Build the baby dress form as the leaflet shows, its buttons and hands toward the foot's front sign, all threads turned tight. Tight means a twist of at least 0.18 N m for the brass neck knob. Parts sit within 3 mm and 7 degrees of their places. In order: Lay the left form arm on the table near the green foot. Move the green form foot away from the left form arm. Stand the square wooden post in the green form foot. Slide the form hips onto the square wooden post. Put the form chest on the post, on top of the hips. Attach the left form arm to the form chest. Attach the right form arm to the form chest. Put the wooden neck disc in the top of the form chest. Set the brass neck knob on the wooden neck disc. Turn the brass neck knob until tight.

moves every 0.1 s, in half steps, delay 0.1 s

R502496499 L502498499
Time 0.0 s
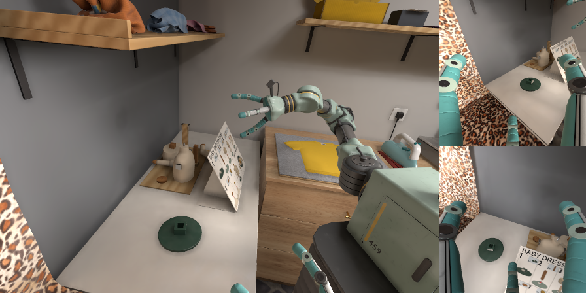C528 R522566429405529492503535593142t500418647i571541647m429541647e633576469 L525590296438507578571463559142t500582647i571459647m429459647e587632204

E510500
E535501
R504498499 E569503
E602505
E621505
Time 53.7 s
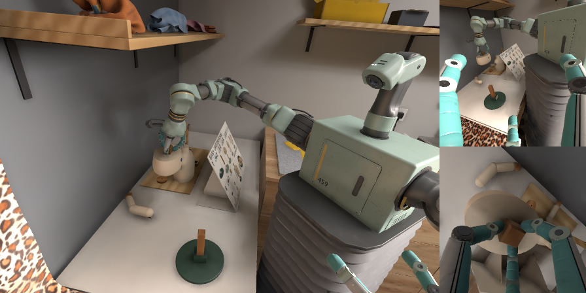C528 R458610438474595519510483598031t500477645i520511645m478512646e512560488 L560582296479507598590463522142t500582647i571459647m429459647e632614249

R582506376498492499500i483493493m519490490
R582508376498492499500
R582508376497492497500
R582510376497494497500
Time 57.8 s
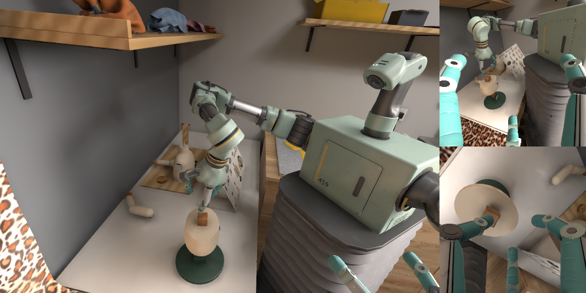C528 R493618384479597513493485599066t500459647i536520647m464520646e491555442 L561582296479507598590463522142t500582647i571459647m429459647e633614249

R448474630499502476500
R449478631502502475500
R451484633502500475500
R452488634502502475500
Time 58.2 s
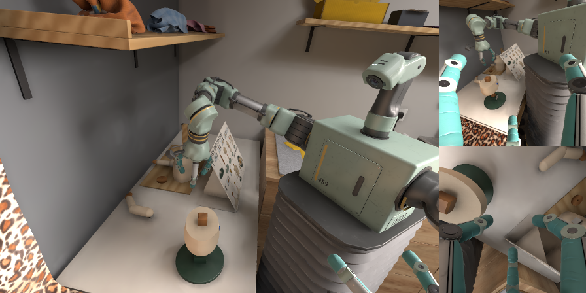C528 R484614406493599512492487599067t500458647i536521647m464521646e498556466 L561582296479507598590463522142t500582647i571459647m429459647e633614249

R454494635502502475500
R455498633503502475500
R457504634505502478500
R459508634503502482500
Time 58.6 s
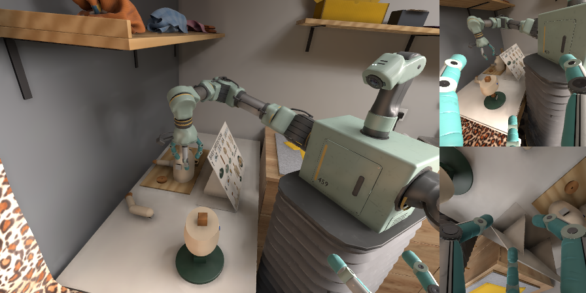C528 R476613429509599513492488599067t500458647i536521647m464521646e507558481 L561582296479507598590463522142t500582647i571459647m429459647e633614249

R461512635502502486500
R463516634501502487500
R467520635499502491500
R471522635497502497500
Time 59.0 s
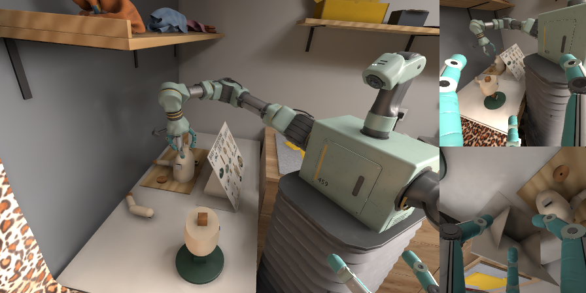C528 R469615453519597513492488599067t500458647i536521647m464521646e513560489 L560582296479507598590463522142t500582647i571459647m429459647e633614249

R477524637494502504500
R481522637492500510500
R490520636489500517500
R496514632487500523500
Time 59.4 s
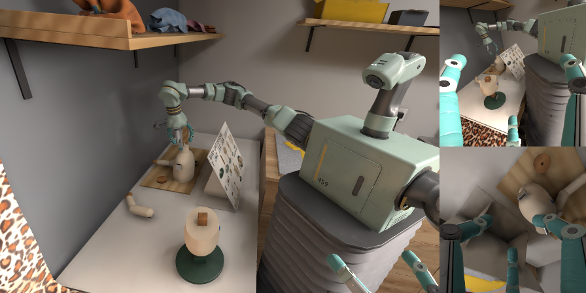C528 R465620476517598508493493600067t500458647i536521647m464521646e519565497 L560582296479507598590463522142t500582647i571459647m429459647e633614249

R505506616487500527500
R509498596490500526500
R511494558493500517500
R507494526
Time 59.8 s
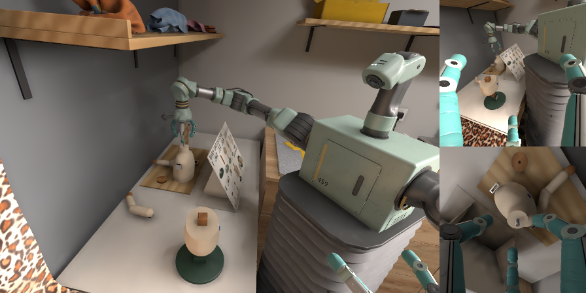C528 R465622496502600500494500600067t500458647i536521647m464521646e530576506 L561582296479507598590463522142t500582647i571459647m429459647e632614249

hold
R503496499502500501500
hold
hold
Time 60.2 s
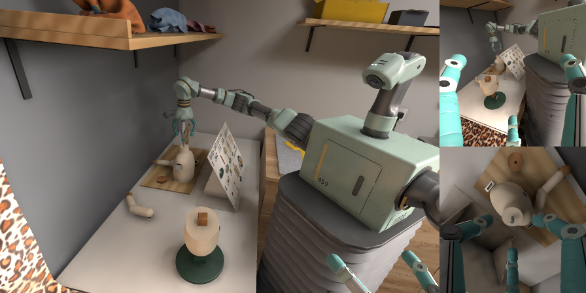C528 R465621497501600500494500600067t500458647i536521647m464521646e532578507 L560582296479507598590462522142t500582647i571459647m429459647e632614249

R504522500t500504500i496498500m503498500
R503550499t500505500m504498500
R503572499t500502500i499499500m501500500
R503574499t500508498i491495498m509495498
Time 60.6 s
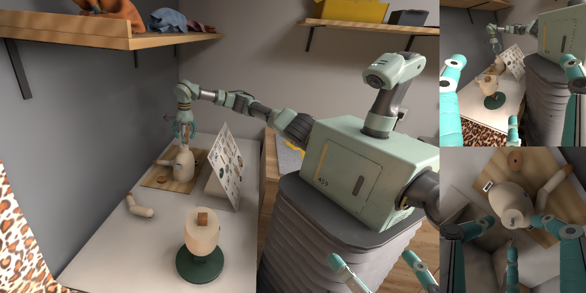C528 R465627497501600500494500600061t500462647i533519647m467519646e533579507 L560582296479507598590463522142t500582647i571459647m429459647e632614249

R504562500499500502500t500502500i498499500m502499500
R504548500t500507498i491495498m509495498
R504526500t500498501i502501501m498501501
hold
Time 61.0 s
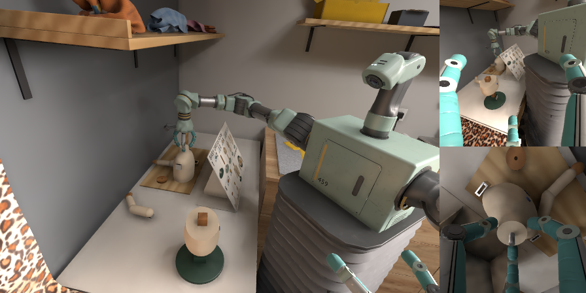C528 R465638498500600500494500600048t500467645i528516645m472516645e535581508 L560582296479507598590463522142t500582647i571459647m429459647e632614249

hold
R503496499
hold
Rt500504500i496498500m503498500
Rt500505500m504498500
Rt500505500i496497500m504498500
